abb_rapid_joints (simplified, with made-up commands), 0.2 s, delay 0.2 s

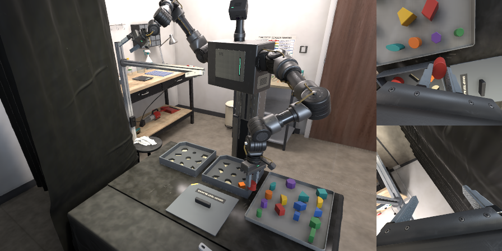R joints 161 32 -147 121 -81 -12 -130, 528 -471 657, 60 -62 -50, 80 44 41, 110. L joints 67 56 -96 98 -66 -16 28, 443 411 109, 0 0 -100, 98 -19 0, 30. Torso joints 858. Base. Camera 1201 873 815, -58 -69 -43, -75 66 -4
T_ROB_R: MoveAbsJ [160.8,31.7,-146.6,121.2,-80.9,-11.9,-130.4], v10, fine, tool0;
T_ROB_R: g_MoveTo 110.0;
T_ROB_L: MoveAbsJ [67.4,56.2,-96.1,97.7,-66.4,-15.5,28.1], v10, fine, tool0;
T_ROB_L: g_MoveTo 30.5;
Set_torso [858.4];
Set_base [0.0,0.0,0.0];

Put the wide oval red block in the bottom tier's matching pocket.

T_ROB_R: MoveAbsJ [160.8,31.8,-146.7,121.2,-80.8,-12.0,-130.5], v10, fine, tool0;
T_ROB_L: MoveAbsJ [67.0,45.0,-96.4,104.6,-71.5,-21.3,32.7], v300, fine, tool0;
T_ROB_L: g_MoveTo 0.5;
